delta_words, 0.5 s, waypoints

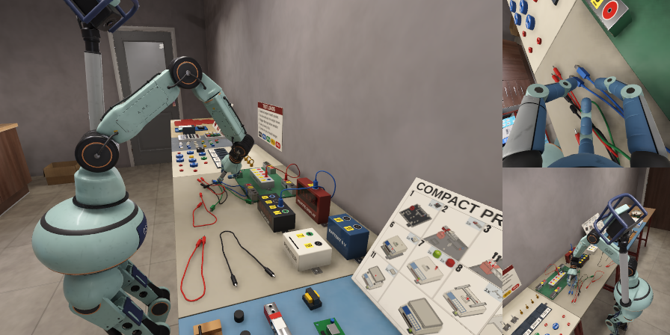R -132 443 1171, -38 73 57, 40 68 -61, 32, tips 0 -24 147, 20 11 147, -21 12 147. Base. Camera 499, 0 33 94, 100 1 0

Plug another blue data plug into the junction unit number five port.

R left 10 down 20 away 15 tipaway 0 close 12t500505500i494497499m505497500 B500500500
